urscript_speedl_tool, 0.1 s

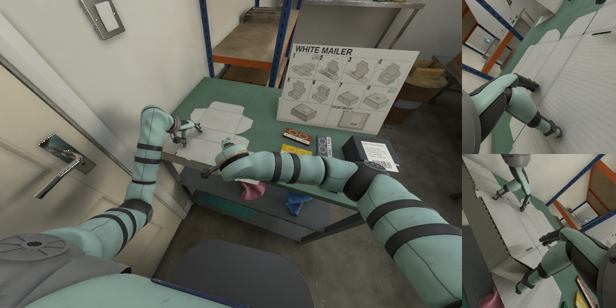R -24 448 316, -2 98 19, -10 -19 98, 81, tips 13 -12 103, 17 90 104, 4 90 105. L -179 489 448, 1 100 3, -57 3 -82, 81, tips 13 10 103, 18 -89 104, 3 -91 105. Base. Camera 502, -2 81 59, 100 3 0

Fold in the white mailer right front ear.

speedl(in_tool([0.073, 0.095, -0.004, 0.05, 0.00, 0.00]), a=5) # right
rq_move(0) # right
set_thumb([0.000, 0.000, 0.000]) # right
set_index([0.000, 0.000, 0.000]) # right
set_middle([0.000, 0.000, 0.000]) # right
speedl(in_tool([0.000, 0.000, 0.000, 0.00, 0.00, 0.00]), a=5) # left
rq_move(33) # left
set_thumb([0.000, 0.000, 0.000]) # left
set_index([0.000, 0.000, 0.000]) # left
set_middle([0.007, 0.010, 0.013]) # left
set_base([0.000, 0.000, 0.00])
